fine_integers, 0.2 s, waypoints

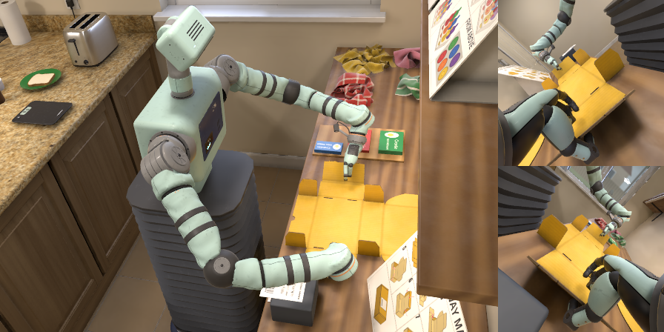R 467 -210 35, -12 10 -99, 0 99 10, 28, tips 13 11 90, 13 68 91, 6 37 63. L 465 182 35, -12 -10 -99, -1 100 -10, 28, tips 13 -11 90, 13 -68 91, 6 -36 63. Base. Camera 590 -1094 1162, -27 72 -64, 96 26 -11
46694,-20989,3527,142,-30163,-1541,2821,1303,1132,9035,1311,6773,9119,564,3654,6255,46453,18188,3485,6,-30178,1506,2816,1342,-1123,9040,1316,-6752,9099,552,-3645,6251,0,0,0

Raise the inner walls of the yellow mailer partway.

46503,-17880,7215,142,-30204,-1668,2712,1254,1222,9058,1311,6727,9123,560,3680,6257,46513,15004,7250,-23,-30164,1593,2798,1345,-1104,9055,1314,-6721,9075,554,-3641,6247,33,90,2
